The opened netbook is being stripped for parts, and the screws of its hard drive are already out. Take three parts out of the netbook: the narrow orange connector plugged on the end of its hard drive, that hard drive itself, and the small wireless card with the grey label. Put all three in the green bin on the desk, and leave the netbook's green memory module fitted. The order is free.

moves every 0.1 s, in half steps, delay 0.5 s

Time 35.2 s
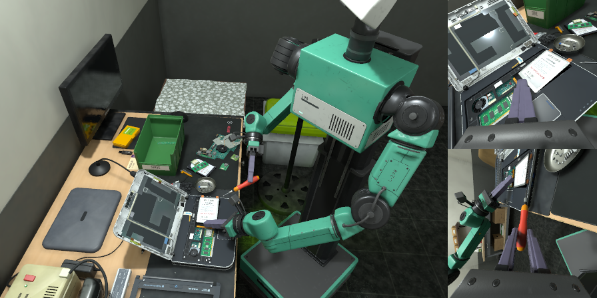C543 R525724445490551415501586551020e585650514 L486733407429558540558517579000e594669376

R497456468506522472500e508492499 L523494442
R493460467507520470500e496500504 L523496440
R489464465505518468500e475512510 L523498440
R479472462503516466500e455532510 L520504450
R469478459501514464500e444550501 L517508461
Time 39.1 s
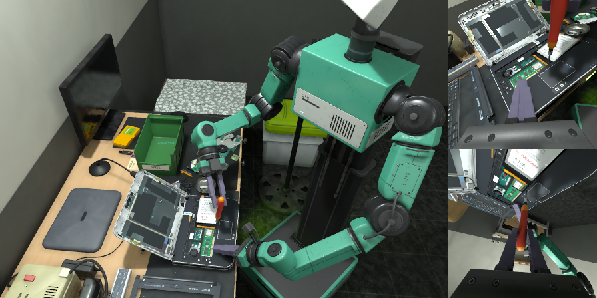C543 R498705403521558422592514535019e540674495 L494731383427554541558517580000e601668370

hold
hold
R502502498499500506500
R508504497501500512500e520500504
R514506495502500518500e528500506
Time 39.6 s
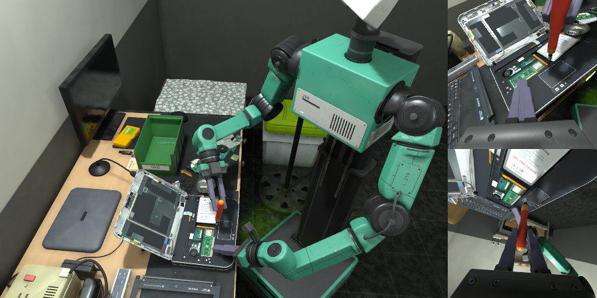C543 R498708403521559422593514535019e541674495 L494731383427554541558517580000e601668370

R516508495504500522500
R518510496504500524500
R518510496504500524500
R516512495504498524500
R516514495504498526500
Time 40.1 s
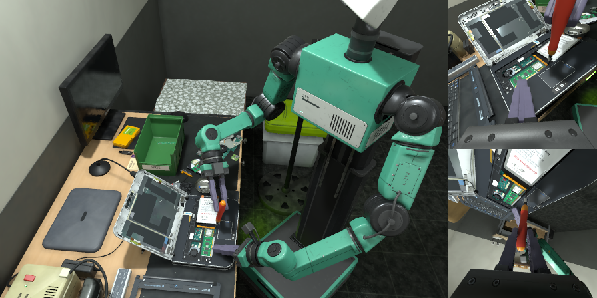C543 R500708403515561422591522535019e544674496 L494731383427554541558517580000e601668370

R516514495504500526500
R516512495504500522500
R510510495503500516500
R504506496501500512500
R502504498501498506500
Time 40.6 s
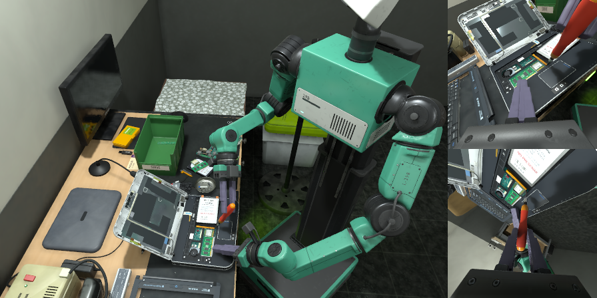C543 R505710402501565424584540536019e551673500 L494731383427554541558517580000e601668370

hold
hold
hold
R492496497501502494500
R490490499499502488500
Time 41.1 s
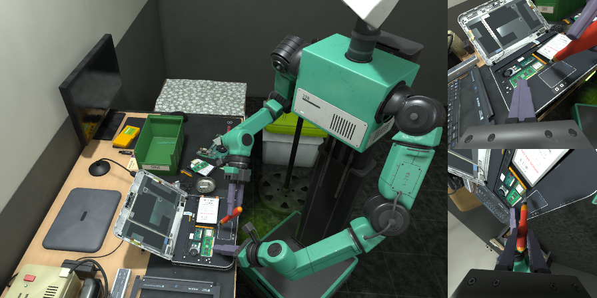C543 R509713401490566426576554537019e558671503 L494731383427554541558517580000e601668370

R488486499497500484500
R486482499498500482500
R480480496498500480500
R476484494498500478500
R471486489496500472500
